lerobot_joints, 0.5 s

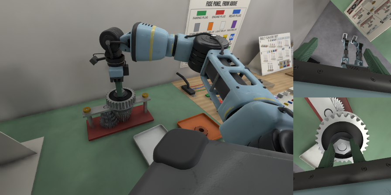R joints 132 57 -102 86 -81 94 165, 535 -400 180, 0 0 -100, 69 -73 0, 35. L joints 4 144 44 95 140 -94 38, 426 261 398, 0 0 -100, 0 -100 0, 110. Torso joints 432. Base. Head -54 36. Camera 152 -71 498, 48 -65 -58, -81 -59 0
{"right_j1.pos": 131.7, "right_j2.pos": 57.5, "right_j3.pos": -102.1, "right_j4.pos": 86.3, "right_j5.pos": -80.8, "right_j6.pos": 93.9, "right_j7.pos": 164.7, "right_grip.pos": 32, "left_j1.pos": 3.9, "left_j2.pos": 143.9, "left_j3.pos": 43.5, "left_j4.pos": 95.3, "left_j5.pos": 140.4, "left_j6.pos": -93.7, "left_j7.pos": 37.5, "left_grip.pos": 100, "t1.pos": 432.2, "forward.pos": 0.0, "left.pos": 0.0, "turn_left.pos": 0.0, "pan.pos": -53.7, "tilt.pos": 35.7}

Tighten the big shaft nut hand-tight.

{"right_j1.pos": 131.8, "right_j2.pos": 57.6, "right_j3.pos": -102.1, "right_j4.pos": 86.7, "right_j5.pos": -81.2, "right_j6.pos": 93.8, "right_j7.pos": 165.0, "right_grip.pos": 46, "left_j1.pos": 3.9, "left_j2.pos": 143.9, "left_j3.pos": 43.5, "left_j4.pos": 95.3, "left_j5.pos": 140.4, "left_j6.pos": -93.7, "left_j7.pos": 37.5, "left_grip.pos": 100, "t1.pos": 432.2, "forward.pos": -0.1, "left.pos": -0.1, "turn_left.pos": 0.0, "pan.pos": -53.6, "tilt.pos": 35.7}
